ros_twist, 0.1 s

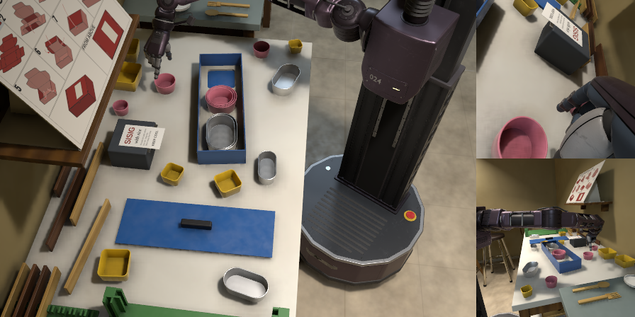R 360 -614 87, 1 0 -100, 96 26 1, 55, tips 13 -7 104, 13 84 105, 6 36 62, -8 34 56, -18 33 50. Base. Camera 1166 309 1196, -48 -37 -79, -62 79 0

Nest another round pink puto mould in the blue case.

twist: {linear: {x: 0.011, y: 0.010, z: -0.100}, angular: {x: 0.00, y: 0.00, z: 0.00}}
gripper: {position: 0.055}
thumb: {thumb_x: 0.000, thumb_y: 0.000, thumb_z: 0.000}
index: {index_x: 0.000, index_y: 0.000, index_z: 0.000}
middle: {middle_x: 0.000, middle_y: 0.000, middle_z: 0.000}
ring: {ring_x: 0.000, ring_y: 0.000, ring_z: 0.000}
little: {little_x: 0.000, little_y: 0.000, little_z: 0.000}
cmd_vel: {linear: {x: 0.000, y: 0.000}, angular: {z: 0.00}}
